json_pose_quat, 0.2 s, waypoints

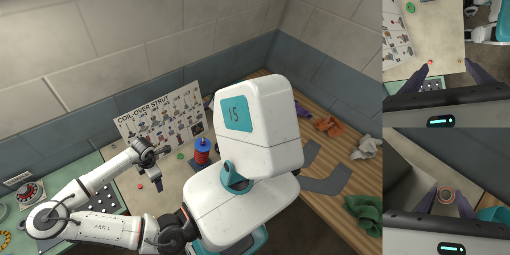R 728 -308 820, 53 37 -76, 58 -82 0, 54. L 310 206 1027, -1 0 -100, -99 -10 1, 106. Base. Camera -60 246 1856, 52 -31 -80, -50 -87 2
{"right": {"position": [0.728, -0.308, 0.820], "rotation": [0.104, -0.894, -0.284, -0.331], "gripper": 0.054}, "left": {"position": [0.310, 0.206, 1.027], "rotation": [0.003, 0.742, -0.670, -0.001], "gripper": 0.106}, "base": [0.000, 0.000, 0.000]}

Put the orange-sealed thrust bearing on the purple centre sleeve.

{"right": {"position": [0.709, -0.322, 0.863], "rotation": [0.124, -0.875, -0.338, -0.324], "gripper": 0.043}}
